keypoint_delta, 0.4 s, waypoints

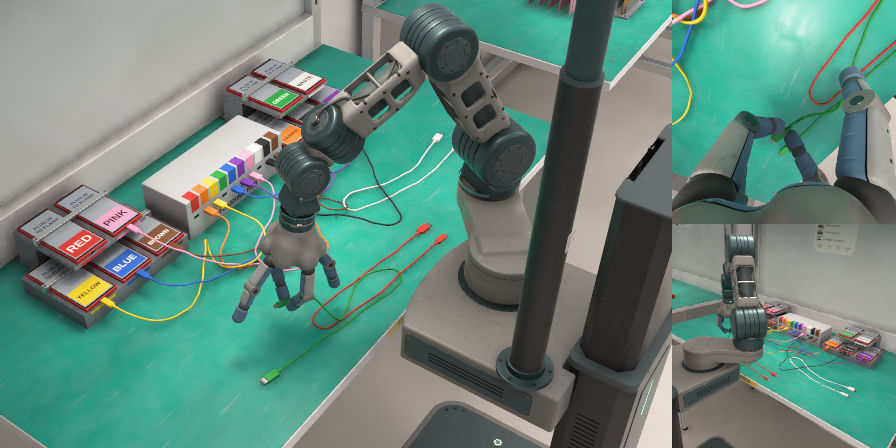R -86 1123 1137, -12 99 -9, 58 0 -81, 5, tips 0 -11 156, 99 0 155, 0 13 157, -98 0 156. Base. Camera 1201, 0 64 77, 100 0 0

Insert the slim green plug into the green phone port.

R518477604501501506487501509t500526482i499500500m500460467r500500500 B500500500
